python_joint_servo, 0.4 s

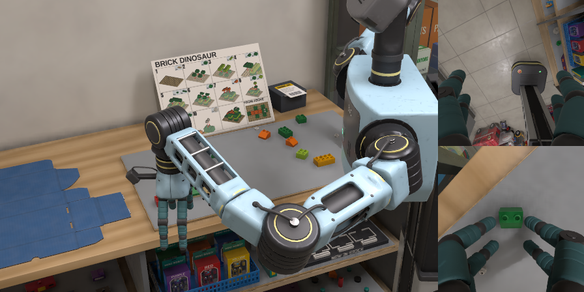R joints 49 135 -127 106 -56 22 42, -32 -574 41, 0 0 -100, 26 97 0, 35, tips 18 -26 131, 19 25 130, -19 25 130, -19 -25 130. L joints 78 46 -60 97 -96 112 -43, 489 228 297, 0 0 -100, 0 -100 0, 112, tips 19 66 131, 19 -66 131, -19 -66 131, -19 66 131. Torso joints 805. Base. Camera 322 1175 1012, 7 -87 -49, -100 -6 -4
right.servo_j([0.858, 2.352, -2.218, 1.855, -0.981, 0.392, 0.739])
right.gripper.move(0.035)
right.move_thumb(0.018, -0.026, 0.131)
right.move_index(0.019, 0.025, 0.130)
right.move_middle(-0.019, 0.025, 0.130)
right.move_ring(-0.019, -0.025, 0.130)
left.servo_j([1.367, 0.808, -1.046, 1.689, -1.673, 1.959, -0.747])
left.gripper.move(0.112)
left.move_thumb(0.019, 0.066, 0.131)
left.move_index(0.019, -0.066, 0.131)
left.move_middle(-0.019, -0.066, 0.131)
left.move_ring(-0.019, 0.066, 0.131)
torso.move(0.805)
base.move(0.000, 0.000, 0.000)

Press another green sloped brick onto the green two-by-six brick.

right.servo_j([0.869, 2.325, -2.241, 1.840, -0.980, 0.372, 0.743])
right.gripper.move(0.036)
right.move_index(0.019, 0.026, 0.131)
right.move_middle(-0.019, 0.026, 0.131)
right.move_ring(-0.019, -0.026, 0.131)
